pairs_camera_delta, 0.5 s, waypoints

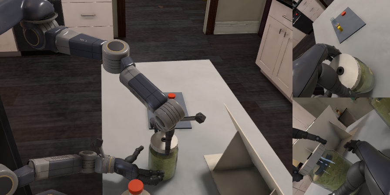R 21 227 1023, 86 -24 44, 50 50 -71, 96, tips 15 -24 116, 21 118 117, 4 118 118, -13 119 114, -28 115 94. L 68 153 1005, -3 82 57, 6 57 -82, 96, tips 15 13 122, 21 -97 125, 4 -98 125, -12 -97 121, -28 -104 102. Base. Camera 856, 2 -82 -57

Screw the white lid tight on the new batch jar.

R: position x=+0 y=+0 z=+0 thumb thumb_x=+0 thumb_y=+0 thumb_z=+0 index index_x=+0 index_y=+0 index_z=+0 middle middle_x=+0 middle_y=+0 middle_z=+0 ring ring_x=+0 ring_y=+0 ring_z=+0 little little_x=+0 little_y=+0 little_z=+0 | L: position x=+1 y=+5 z=+1 rotation rx=-0.6 ry=+15.8 rz=+10.4 grip=-21 thumb thumb_x=+1 thumb_y=-44 thumb_z=+2 index index_x=-1 index_y=+24 index_z=+1 middle middle_x=+0 middle_y=+14 middle_z=+0 ring ring_x=+0 ring_y=+5 ring_z=+0 little little_x=+0 little_y=+0 little_z=+0 | base forward=+0 left=+0 turn_left=+0.0
